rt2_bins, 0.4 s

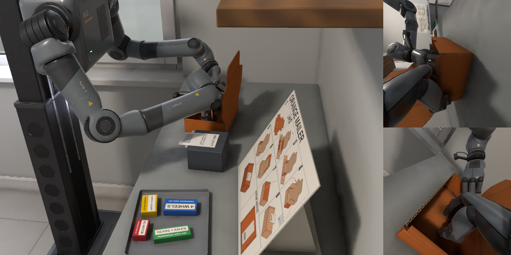R 460 74 21, 11 -4 -99, 8 100 -3, 29, tips 17 24 123, 26 70 125, 6 69 125, -13 40 67. L 514 209 46, 76 -16 -63, 18 98 -4, 6, tips 13 -37 120, 25 -60 123, 6 -58 121, -13 -42 58. Base. Camera 674 -1239 778, -18 84 -50, 98 18 -5

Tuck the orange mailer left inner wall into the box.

0 128 128 128 128 128 128 155 128 128 128 128 128 128 128 128 128 128 128 128 129 128 128 128 128 128 255 129 126 126 128 130 127 128 129 127 128 127 127 128 128 128
